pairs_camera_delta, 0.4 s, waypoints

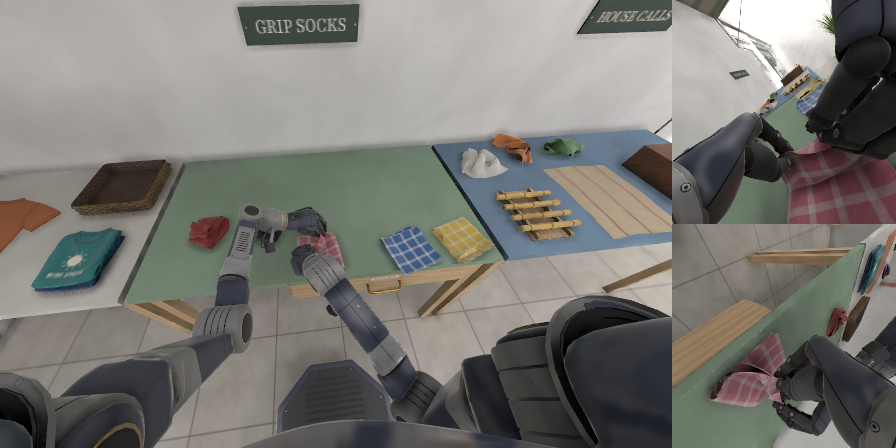R -63 105 698, 28 -22 94, -91 26 33, 0, tips 13 42 124, 22 51 126, 1 50 127, -13 47 122, -28 49 109. L -50 32 769, 47 43 77, -84 48 25, 0, tips 15 -37 124, 21 -51 126, 9 -51 127, -12 -47 122, -28 -49 110. Base. Camera 1491, 0 -61 -79

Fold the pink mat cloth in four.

R: position x=-25 y=+13 z=+9 rotation rx=-0.1 ry=+4.8 rz=-5.4 thumb thumb_x=+7 thumb_y=+33 thumb_z=-17 index index_x=-3 index_y=-20 index_z=-9 middle middle_x=+4 middle_y=-12 middle_z=-6 ring ring_x=+0 ring_y=+1 ring_z=+0 little little_x=+0 little_y=+1 little_z=+0 | L: position x=-25 y=+7 z=+1 rotation rx=+0.8 ry=+4.5 rz=-3.5 thumb thumb_x=+4 thumb_y=-33 thumb_z=-15 index index_x=-2 index_y=+20 index_z=-9 middle middle_x=-4 middle_y=+13 middle_z=-7 ring ring_x=+0 ring_y=+0 ring_z=+0 little little_x=+0 little_y=+0 little_z=+0 | base forward=+0 left=+0 turn_left=+0.0
